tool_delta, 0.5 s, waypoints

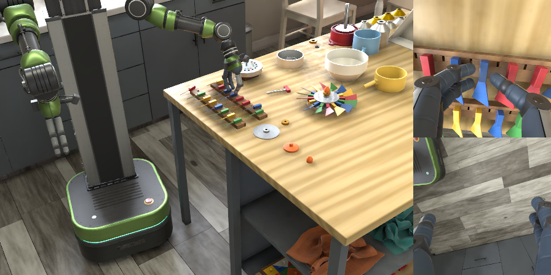R -480 765 1157, 0 100 0, 35 0 -94, 126, tips 0 -75 146, 12 74 147, -12 74 147. L 55 959 1752, -2 100 3, 54 4 -84, 20, tips 0 19 145, 12 -17 147, -12 -17 147. Base. Camera 1810, -3 56 82, 100 6 0

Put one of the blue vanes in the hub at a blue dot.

R500499500 L500501520500500500501t500500500i500500500m500500500 B500500499
